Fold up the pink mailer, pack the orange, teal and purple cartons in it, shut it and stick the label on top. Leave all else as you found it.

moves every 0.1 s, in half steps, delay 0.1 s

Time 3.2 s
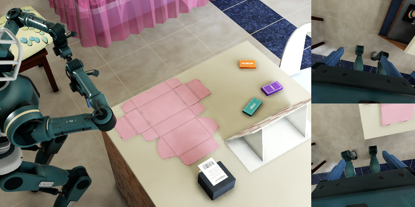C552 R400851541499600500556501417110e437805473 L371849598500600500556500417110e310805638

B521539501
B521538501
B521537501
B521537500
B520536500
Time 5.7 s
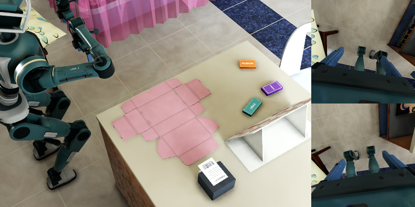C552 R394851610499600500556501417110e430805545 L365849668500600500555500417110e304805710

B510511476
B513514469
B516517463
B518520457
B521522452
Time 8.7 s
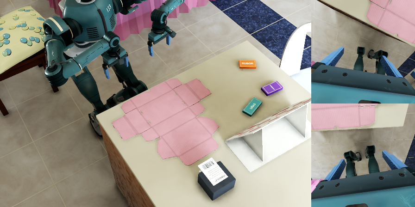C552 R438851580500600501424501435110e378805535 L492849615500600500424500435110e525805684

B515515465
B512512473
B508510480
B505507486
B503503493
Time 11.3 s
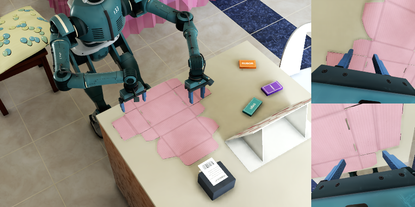C552 R459875541500600500415500447110e384818539 L536873544504597475416490446058e524818632

L501500497
R500500500
hold
R498500501500502500500
hold
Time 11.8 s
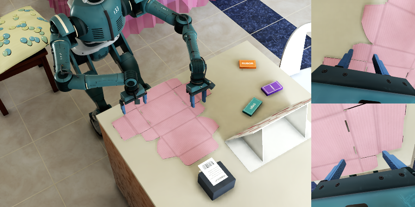C552 R459877541500600500415500447110e384818539 L537875542504597474416489446058e523819631

hold
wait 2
B501502499
B504509495
B508517490
B511524485
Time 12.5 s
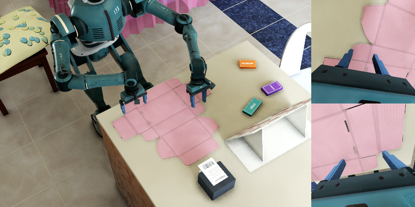C552 R459877541500600500414500448110e384818539 L538875542504596474416490447058e524819631

B512527484
B512525485
B509518489
B504509494
hold
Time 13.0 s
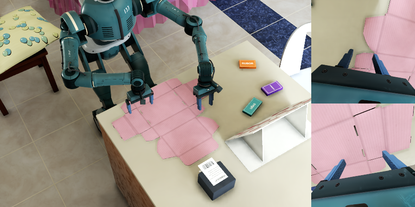C552 R467877540500600500412500453110e392818543 L546876537503597474413489451058e536819627

hold
hold
hold
hold
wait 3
R488528510500494500500 L492514513500498500500
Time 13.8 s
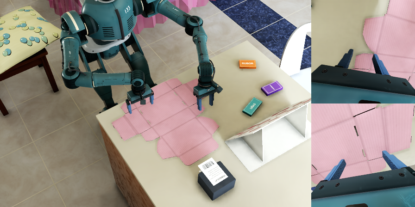C552 R467877540500600500412500453110e392818543 L545875537503597474413489452058e537819627

R479552519500488500500 L484528528500494500500
R484550515500490500500 L482534535500492500500
R495532506 L482530531500492500500
R500522500 L489528518
R500518500 L496524508
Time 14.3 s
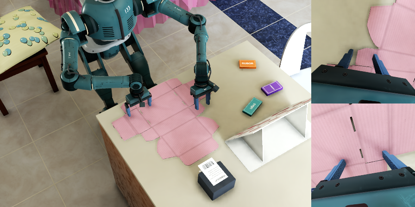C552 R464886543500600500415500448110e389823543 L542882544504596474416489447058e542822633

R500516500 L500518500
L502514499
hold
hold
hold
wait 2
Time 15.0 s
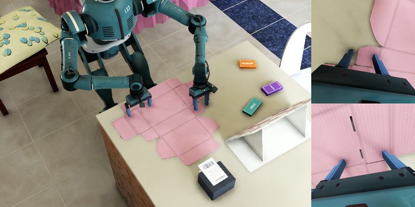C552 R464886543500600500415500448110e389823543 L541885545505596474416490447058e542824634

R500518500 L492506494
R500520500 L484504488
L476504484
L478502484
L483494486
L489482491
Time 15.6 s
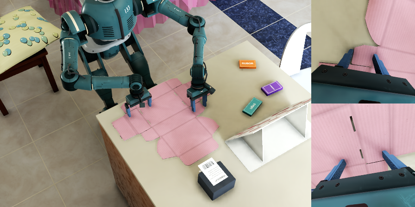C552 R464886543500600500415500448110e389823543 L538885543505597475416490447060e540824631

R500520500 L486468490
L482462489
L474460485e496476493
L474466485
L498490501
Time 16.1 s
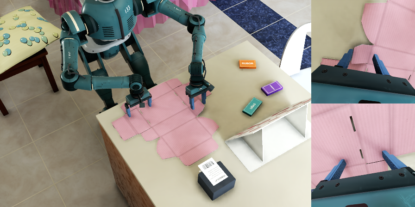C552 R464886543500600500414500448110e389823543 L536877541506597474416491447060e540820630

L524516518
L528544516
L511556503
L494538494
L486502488
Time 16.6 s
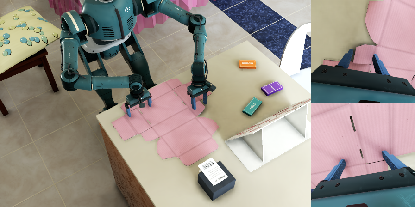C552 R464886543500600500414500448110e389823543 L538882543504597474416489447058e541823632

L476472482
L468458477
L453458469e480472470
L443470465500502500500
L441488472504500492500
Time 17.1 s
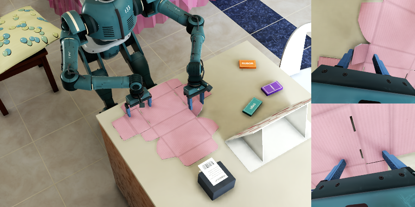C552 R464886543500600500414500449110e389823543 L532876539505597474416490447059e538819628

L442500480508500487500
L445510479509500489500
L457516476505500494500
L465524475501500497500
L470530478
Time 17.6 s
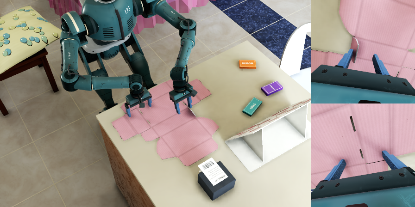C552 R464886543500600500414500449110e389824543 L518875533513597479415500447059e527818618

L478532484
L486532488
L494524494
L497518497
L499512498
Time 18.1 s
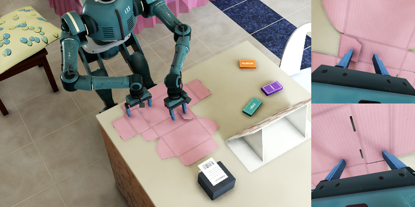C552 R464886543500600500414500449110e389824543 L512882530513597479415500447058e522822614

L502502499
L513478507
L528456514501500502468
L549466524e539478525
L564492530e544490533
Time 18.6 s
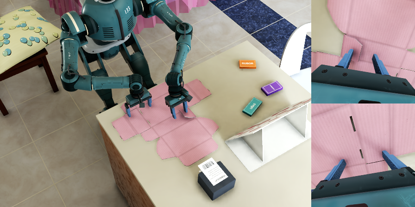C552 R464886543500600500414500449110e389824543 L515879531513597479415500447053e525820616

L570520529e540502534
L562534523
L540526513
L514510504
hold
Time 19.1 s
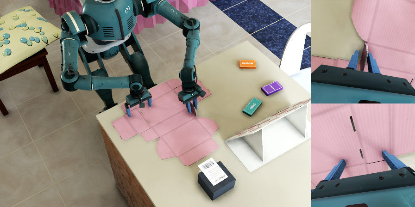C552 R464886543500600500414500449110e389823543 L530881538512597479415499447026e533820623

L501502497500498500492
hold
hold
hold
L500504500502502499482
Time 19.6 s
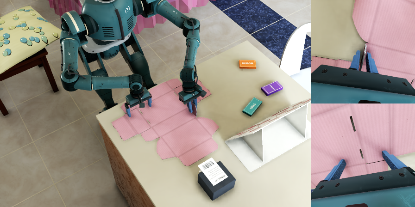C552 R464886543500600500414500449110e389823543 L530881538513597479416499446018e533820623

hold
L501502497500500500500
L504502499
R498518501
R498502501
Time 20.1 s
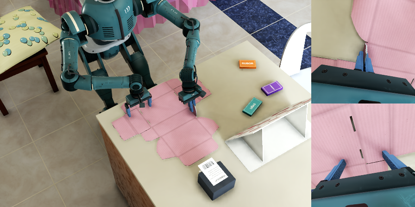C552 R464886543500600500414500448110e389823543 L530881538512597479415500447002e533820623

R498486501
R500484500
R500490500
R500498500
hold
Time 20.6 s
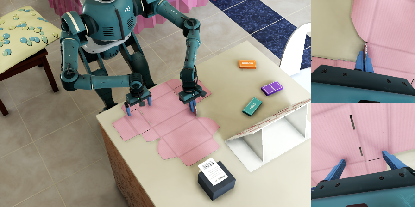C552 R464884543500600500415500448110e389822543 L530881538513597480415500447002e533820623

hold
hold
hold
L497504499
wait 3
R500478500 L492502513
R498456507497500499460 L486500528
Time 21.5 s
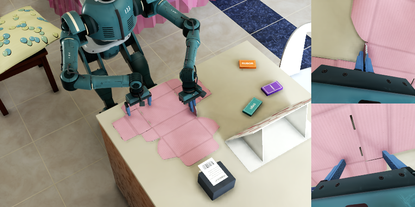C552 R464884543500600500415500448110e389822543 L530881538513597480415500447002e533820623

R492458536492500494460 L486500536500502500500
R485476567487500492460 L485500534500502500540
R482486585482500491461 L490500522500502500540
R482486589482500489500 L494502514503502501540
R480488586482500489500 L482506537513500507540
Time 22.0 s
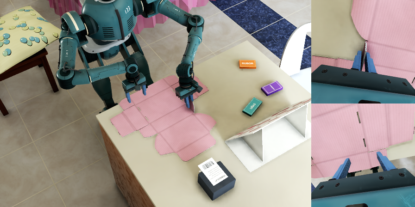C552 R461875560508599488415500448070e386818542 L526881546512597480415500448021e539820630

R480490586482500489500 L463512568521500514540
R483492587482500491500 L455514585526500517540e518504524
R483494581484500490500 L458514582526500517540e515504521
R489498552 L474522552518500511540e509504514
R497500518497500499500 L491528518508500504540e501510504
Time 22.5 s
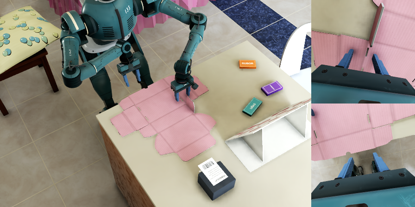C552 R457872581516595474415500447058e392817543 L517884563501600498415500448062e543821634

L499522503503500501540
L498520501503500501536
hold
L501522502500500500500
hold
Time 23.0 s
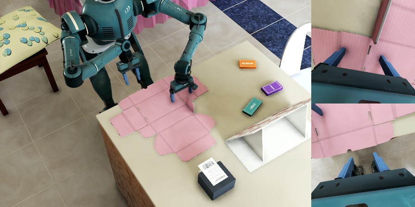C552 R456872581516595473415500448058e394817543 L517885564500600500415500448109e543822634

hold
hold
hold
hold
R501502497
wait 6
R506526500494500495500
R509552503487500492500
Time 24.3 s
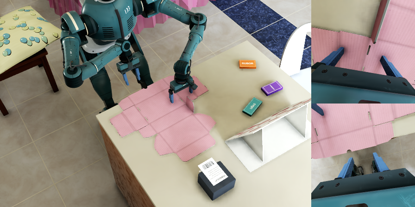C552 R456873581516595473415500448058e394817543 L517885564500600499415500448109e543822635

R511564503484500490500
R511562496484498490500
R515560487486498490500
R519552480487500492500
R516526478492500494500
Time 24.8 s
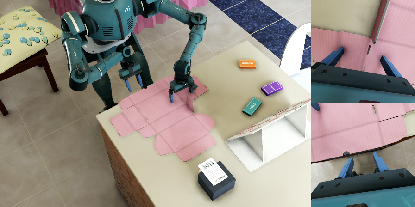C552 R459888581525589461415500447058e398826545 L517885564500600499415500448109e543822635

R513500481
R508478485503500501500
R507466489506500505500
R512454484508500504500
R516448476508502504500
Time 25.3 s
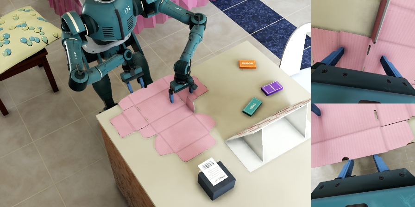C552 R462888577525588460416500446057e397825545 L517885564500600499415500447109e543822635

R522444468513502508500 L501520504
R527444460521502514500
R533452450528502516500
R536466447531502518500
R537480444531500518500
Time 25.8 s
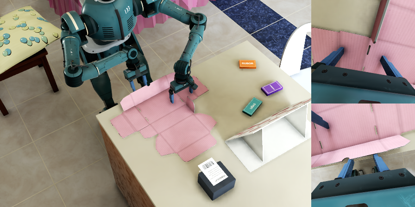C552 R468873567514596477416500446058e395815543 L517885564500600499415500447109e543822635

R537494444529500518500
R533506450526502515500
R529516458520502511500
R520520469510500505500
R512516479
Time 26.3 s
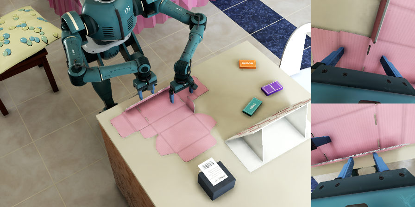C552 R475873556501600499415501447058e400816545 L517885564500600499415500447109e543822635

R507508489
R499502498497502499500
R476488518490502495500
R448478535482502489500
R420486538472500484500
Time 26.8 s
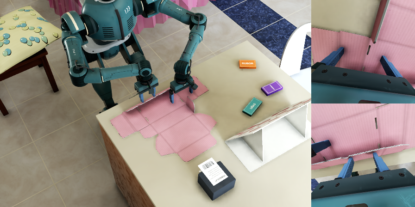C552 R475874555502600498416500447058e399817544 L517885564500600499415500447109e543822635

R401504531464500480500
R405520513471502482500
R420530493484502488500
R430538478489500493500
R434540470490500495500
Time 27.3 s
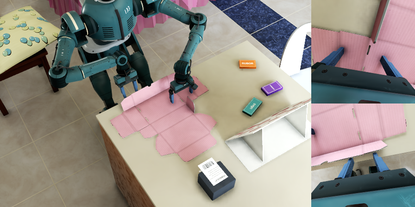C552 R452876560517595474415501447058e375816542 L517885564500600499415500447109e543822635

R439538460490500495500
R447538456490500495500
R468524470492500496500
R488510489
Re502492499
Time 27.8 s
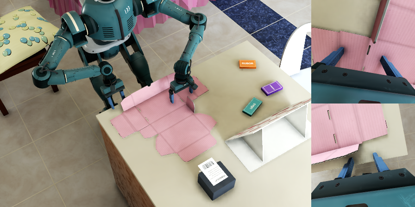C552 R437885551522591466415500447058e355820547 L517885564500600499415500447109e543822635

hold
hold
R500500494
R502498485
R510490465
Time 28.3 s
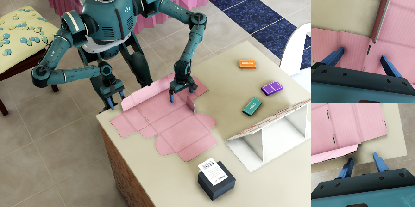C552 R437885551522591465415500447058e355819547 L517885564500600499415500447109e543821635

R518482448503500501500
R530480449506500505500
R543480455508500506500
R556480472521500512500
R568478489531500520500
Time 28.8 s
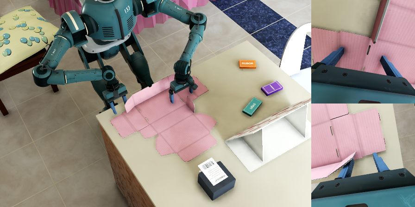C552 R443881540519593469415500447058e359817546 L517885564500600499415500447109e543821635

R569482514537500524500
R565488534536500522500
R550496547526500515500
R533504553516500510500
R518510551
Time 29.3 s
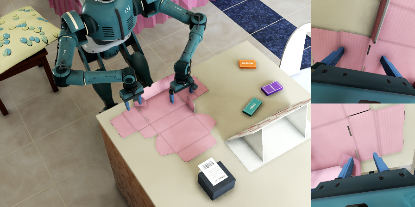C552 R459877544502600497415500447057e383814542 L517885564500600499415500447109e543821635

R509514543
R501514531
R498510520
R499506509
R499502498
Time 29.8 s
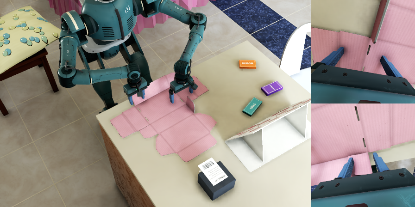C552 R462879554500600500415500447058e388816542 L517885564500600499415500447109e543821635

R499492469
R494484439
R476488428489500493500
R464496430479500486500
R479500427486500490500
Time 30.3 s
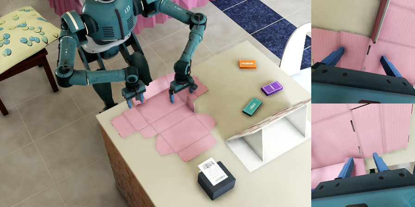C552 R458877543504600495415500447058e379815542 L517885564500600499415500447109e543821635

R509500420503500495500e502494499
R530502422510500499500e535500499
R540504425510498499500e550508499 Le497514499
R545508429512498498500e564514503
R547512429512500498500e571514507
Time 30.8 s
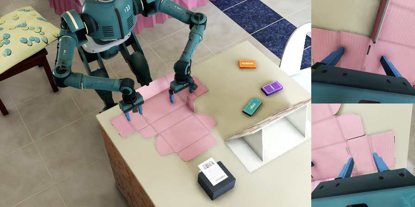C552 R462878522508600498416505446058e387816542 L517885564500600499415500447109e543822635

R543526436512500498500
R534542448510500499500
R522540468
R508528491
R502520499
